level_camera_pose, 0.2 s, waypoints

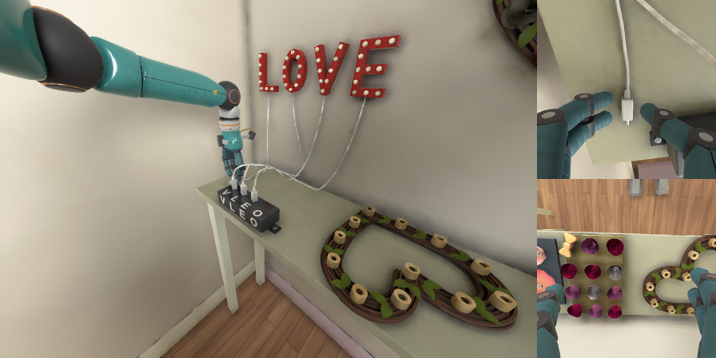R 329 68 14, 0 100 0, -78 0 63, 126, tips 0 -75 146, 12 74 147, -12 74 147. L -110 272 529, 1 100 0, 56 -1 -83, 28, tips 0 23 145, 12 -22 147, -12 -22 146. Base. Head 39 29. Camera 310, 0 48 87, 100 0 0
R582517253500600500422500563126t500500500i500500500m500500500 L473568382501600500556499417028t500500500i500500500m500500500 B500500500 E500500

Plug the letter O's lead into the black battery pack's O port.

L473569382501600500558499419023t500496499i500503500m500503499
